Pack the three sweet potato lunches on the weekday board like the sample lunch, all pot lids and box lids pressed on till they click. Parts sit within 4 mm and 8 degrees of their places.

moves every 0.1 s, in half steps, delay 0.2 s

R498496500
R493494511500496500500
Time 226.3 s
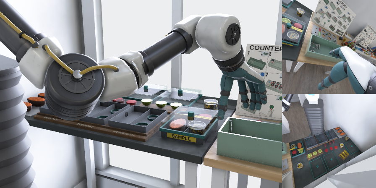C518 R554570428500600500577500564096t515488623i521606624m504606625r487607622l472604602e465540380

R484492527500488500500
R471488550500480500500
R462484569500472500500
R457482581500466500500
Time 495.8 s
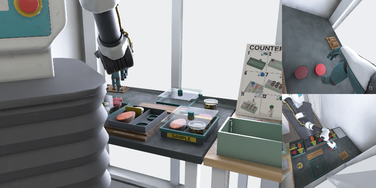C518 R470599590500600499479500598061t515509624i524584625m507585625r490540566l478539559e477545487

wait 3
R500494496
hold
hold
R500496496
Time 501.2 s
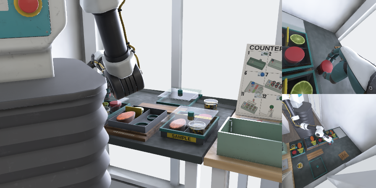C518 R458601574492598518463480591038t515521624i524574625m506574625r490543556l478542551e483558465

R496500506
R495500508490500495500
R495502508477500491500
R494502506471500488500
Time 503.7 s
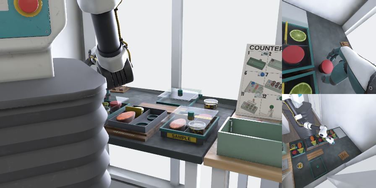C518 R457604576500600500462500593056t515511624i524582625m506582625r490540561l478540555e476554475

R498474498l500500501
R498474496r500500501
Rr500500501l501500501
hold
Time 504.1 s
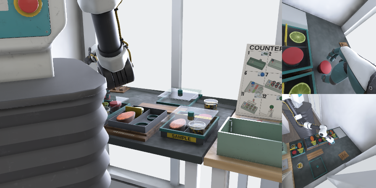C518 R457601576500600500462500593053t515513624i524581625m506581625r490540565l478540558e477554475

Rl500499501
hold
Rl500499501
hold
R500494498
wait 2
R498496498
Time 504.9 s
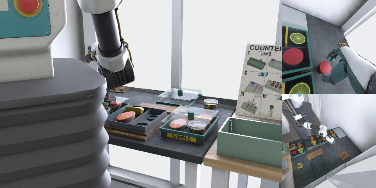C518 R457600575500600500462500593053t515513624i524581625m506581625r490540566l478539560e477554475

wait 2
Rt500505500i500495500m500496500
hold
Ri500495500m500496500
Rt500504500i500495500m500496500
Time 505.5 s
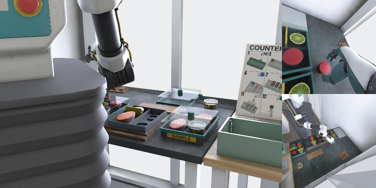C518 R457600576500600500462500593048t515515624i523578625m506579625r490540566l478539560e477554475

R500496500i500495500m501496500
Rt500503500i500495500m501496500
Rt500503500i500495500m500496500
Rt500504500i500495500m500496500
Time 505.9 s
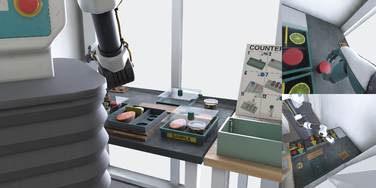C518 R457600576500600500462500593038t515520624i523572625m506574625r490540566l478539560e477554475

Ri500495500m500496500
Rt500504500i500495500m500496500
Rt500504500i500495500m500496500
Rt500504500i500494500m500496500
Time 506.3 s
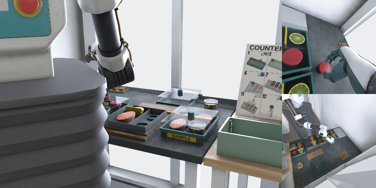C518 R457600576500600500462500593029t515523624i523566626m506569625r490540566l478539560e477554475

Rt500504500i500494500m500496500
R498496496t499504500i500494500m500496500
Rt499504500i500494500m500496500
Rt500504500i500494499m500496500
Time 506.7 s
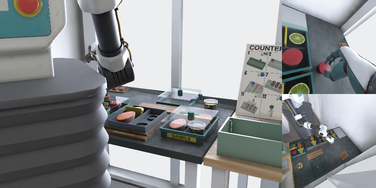C518 R457600576500600500462500593017t516529624i524558626m506563625r490540566l478539560e477554475

Rt500504500i500495499m500496500
Rt500504500i500497500m500495500
Rt500504500m500495500
Rt500504500m500495500
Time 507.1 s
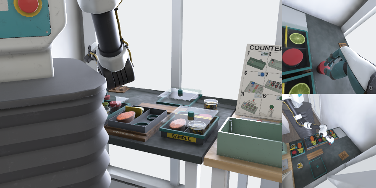C518 R457600576500600500462500593006t515534624i524551625m506558625r490540566l478539560e477554475

Rt500505500m500495500
Rt500505500
Rt500505500
R500498498t500505499i499497499m500497499
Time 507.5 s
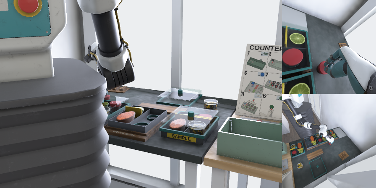C518 R457600576500600500462500593000t515539624i524550626m506552625r490540566l478539560e477554475

R500500498t502520492i497490496m499490495r500500498l501500498
R500502498t503524489i497488495m498488494r500500497
R500504498t502514494i498493497m499494497r500500497l501501497
R498508498t501506498i499497499m501498499r500500497l501501497
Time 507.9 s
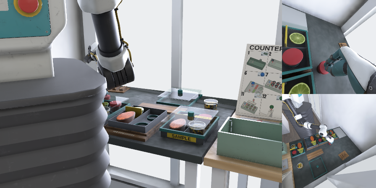C518 R457600576500600500462500593000t515543624i523549625m506549625r490540565l479539559e477554475

R498510498t500499500i499499499m503502501r500500497
R500516496m500501500r500500497l500500498
R500522496t500509496i499496498m500497498r500501498l500500498
R500526496t503527487i496486494m499488493
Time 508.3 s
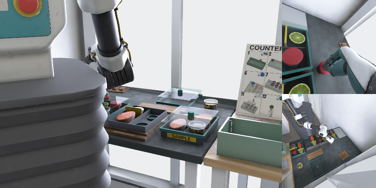C518 R457601576500600500462499593000t515543624i524550625m506548624r490540561l479540555e476554475

R500530496t506541473i493479488m498482487r500501499l500501499
Rt507541472i493479488m498482487r500501498l500501499
R501524492l500501498
R501514492r500501498
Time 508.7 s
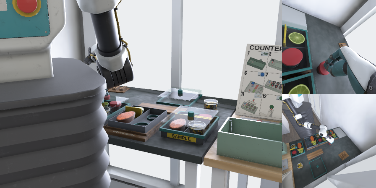C518 R457601577499600502462498593000t515545623i524547624m506546623r490541559l479541553e476554475

R501504492t506534479i495484491m499486491
R501492492t505532481i495485492m499487492
R502486494
R500484496t506534479i495483491m499486491
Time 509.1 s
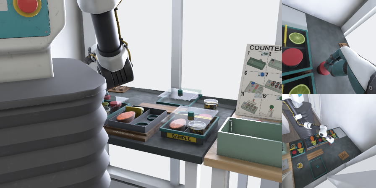C518 R457601576499600500462499593000t515545623i523548624m505546623r490542557l478541552e476554475

R498486496
R498490496
Rt505533480m499487491
hold
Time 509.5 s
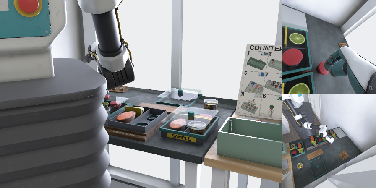C518 R457600576500600500462500593000t515545623i523548624m505546623r490542557l478541552e477554475

Rt505531482i495484492m499488492r499501499l500501499
Rt503526485i496488494m499491494r499501498l500501498
Rt502519490i498491496m499494497r500501498
Rt500512493i499494497m498497498r500501498l500501498
Rt501509494i499496498m499498499
Rt500499498i500502500m501504501r500499500l500499500
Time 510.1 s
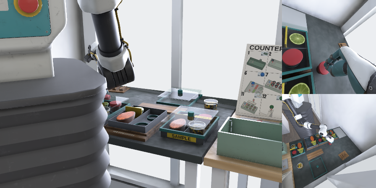C518 R457599576500600500462500593000t515545622i524549625m505547623r490543555l478542550e477554475

R500496498t499481503i501518503m501520504r500496503l501498503
Rt498465503i502531502m501534504r500497511l502496509
Rt499466503i499524501m501529502l501498507
Ri499517499m501517500l500499504
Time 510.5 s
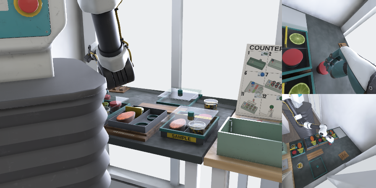C518 R457599576500600500462500593000t515543621i526555626m504553624r490541555l478542550e477554475

Rt500493500i498507499m501506499r500500502l500500502
Rt500499500r500500501
Rl500500502
Rt501500500
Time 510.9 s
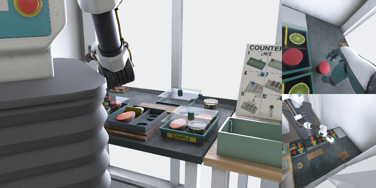C518 R457599576500600500462500593057t514510624i525582626m505582626r490540565l479539557e477554475

hold
R500498498t501501500i499499499m501499499
R500500498
R500504498t500501501
R498508498
R498514496
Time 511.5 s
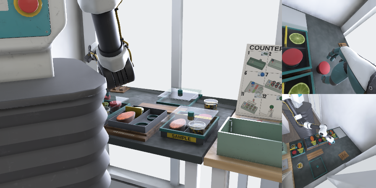C518 R457600576500600500462500593056t515511624i524582625m506582625r490540566l478539559e477554475

R498516496
R500514496
R500510498
hold
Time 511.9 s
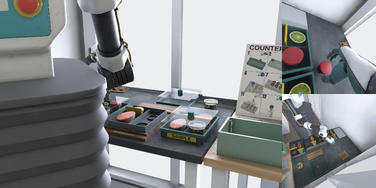C518 R457603576500600500462500593056t515511625i524582625m507582625r490540566l478539559e476554475

hold
hold
Rt500509499i500491500m500491500
Rt500511499i500488500m500489500
Rt500511500i500490500m500490500
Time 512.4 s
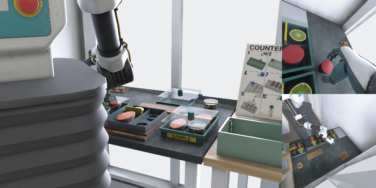C518 R457604576500600500462500593055t515511625i524582625m507582625r490540566l478539559e476554475

Rt500503500i500501500m500501500
Rt501509499i499500499m500500499r500501498l501500498
Rt501514497i499496499m499497498r500500497
R500494498500502500500t501512498m499494498r500500497l501501497
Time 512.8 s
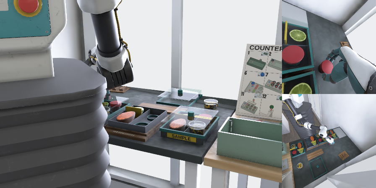C518 R457604576500600500462500593043t515517625i524574626m507574626r490540566l478539559e476554475

R500484498500506500500t501513498i499491499m500491498r500500497
R498470498500510500500r500500497l500500498
R498452498500516500500r500500497l500500498
R506442494500522500500t501514497m500493499r500500497l500500498
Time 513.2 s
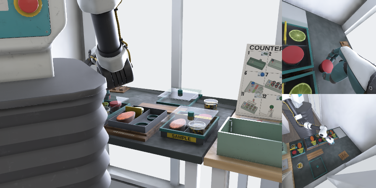C518 R457604576500600500464500593041t515520624i523575625m506575625r490540562l479540556e476554475

R523434486500528500500
R546440475500534498500i500493499r500501497l500501498
R572454465500538498500
R587474454500540500500
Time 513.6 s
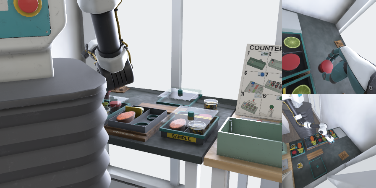C518 R459594575500600500476500597041t515519624i523574625m506574625r490540559l479540554e477555473

R595488452500540500500r499501499l500501499
R593494448500540500500
R588496442500540500500
R584496434500542500500r500502499l500500499
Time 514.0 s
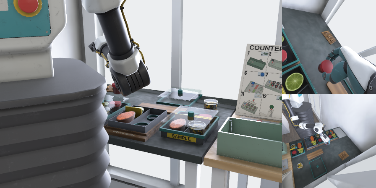C518 R472589569500600500499500600041t515519624i524574625m506574625r490541557l478541552e490556466

R577496427500542500500
R569496417498542500500
R558498410498540498500
R548498405498540498500
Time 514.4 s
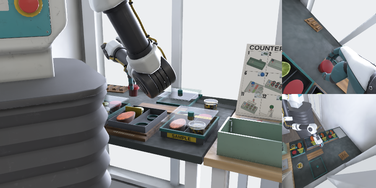C518 R491588556500600500529500596041t515519624i524574625m506574625r490543556l478542551e507554455

R542498403500542500500
R538498403500542500500
R532502410498538500500
R527508422498532500500
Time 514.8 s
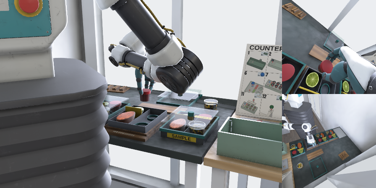C518 R500588540500600500551500586041t515519624i524574625m506574625r490543556l478542551e522547443

R520514441498526500500
R511514461498518500500
R503508484498510500500
hold
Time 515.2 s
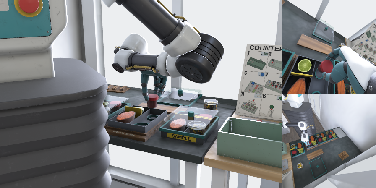C518 R507590523500600501571500570040t515519624i524574625m506574625r490543556l478542551e532538435

hold
hold
R498498500
hold
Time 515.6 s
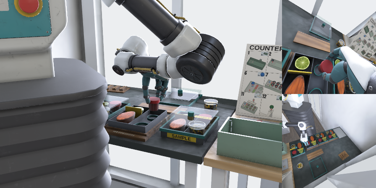C518 R508591520500600500574500567040t515519624i524574625m506574625r490543556l478542551e531539434

R496502498
R496516496
R494528496
R494534496
R496532498
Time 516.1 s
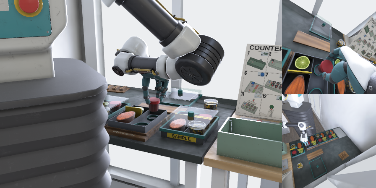C518 R508592520500600500574500567040t515519624i524574625m506574625r490543556l478542551e530540433

R498526500
R498518500
hold
hold
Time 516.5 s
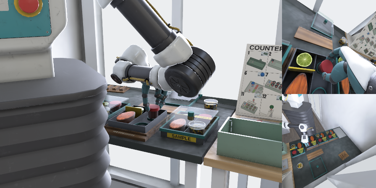C518 R508599520500600500574501567040t515519624i524574625m506574625r490543556l478542551e524546430

hold
hold
hold
R498500502
hold
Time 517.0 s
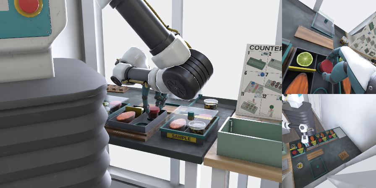C518 R508600520500600500574501567040t515519624i524574625m506574625r490543556l478542551e523547429

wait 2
Rt500508499i499495499m500496499
Rt500501500i500499500m500499500
Rt500498500i500502500m500502500
R496498500t500497500i500504500m500504500
Rt500493500i500508500m500508500r500499501l500499501
Rt500487500i500512500m500512500r500499502
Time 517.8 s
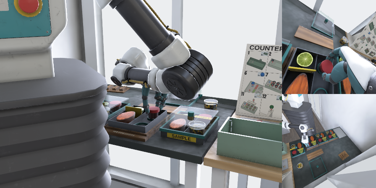C518 R508600520500600500574501567043t515517624i524575625m506575625r490543556l478542551e523547429

Rt500490500r500498506l500499504
Rt500495500r500499504l501499503
Ri499501500r500499506l501499506
Rr500499505
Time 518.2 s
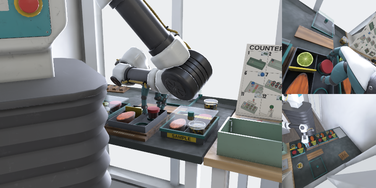C518 R507600520500600500574501567063t515508624i524586626m506586625r490542557l478541552e522548429

R498496500r500499503l501500504
R498494500r500500502
R500488502r500500501l500500501
R502476504
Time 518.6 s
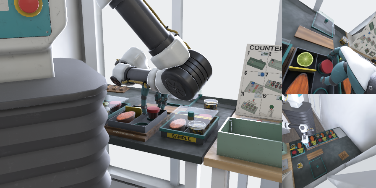C518 R507600520500600500574501567068t515505624i523588625m506588625r490540565l479539558e522548429

R511466513500502498500
R526462530500504498500
R545466551500506500500
R567474570500508500500
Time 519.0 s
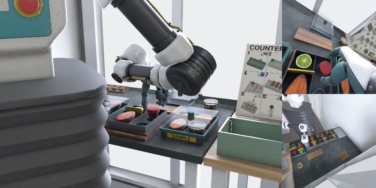C518 R508598520500600500574500567068t515505624i523588625m506588625r490540566l478539559e526544431

R582484581500508500500
R590492582500508500500
R597494576500508500500
R606496563500510500500
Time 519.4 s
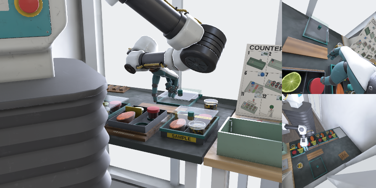C518 R520592533500600500577500563068t515505624i523588625m506588625r490540566l478539559e535533444

R615496548502510498500
R621498534502508498500
R618496520502508498500
R609496513
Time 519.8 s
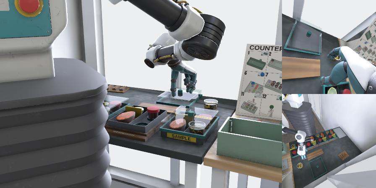C518 R540592546499600499581501558068t515505624i523588625m506588625r490540566l478539559e537527452

R593496508500506500500
R570498503500506500500
R548496503
hold
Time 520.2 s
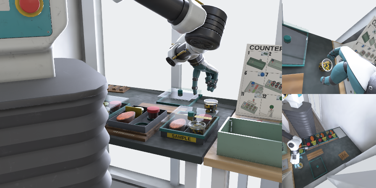C518 R562592549499600499584501555068t515505624i523588625m506588625r490540566l478539559e538522456

R506496498
hold
hold
hold
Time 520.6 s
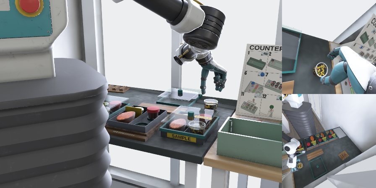C518 R568592550499600500585501553068t515505624i523588625m506588625r490540566l478539559e538522457

hold
hold
R498494498
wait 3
R498508496
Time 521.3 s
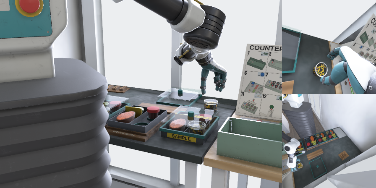C518 R568592550500600500585501553068t515505624i523588625m506588625r490540566l478539559e538522457

R498524496
R498538496
R498542496
R498540496
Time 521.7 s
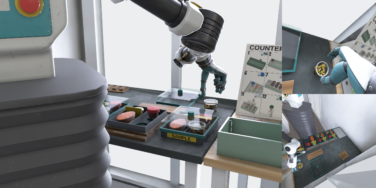C518 R568595549499600500585501553068t515505624i523588625m506588625r490540566l478539559e536524457

R496536498
R496526498
R496518498
R500508498
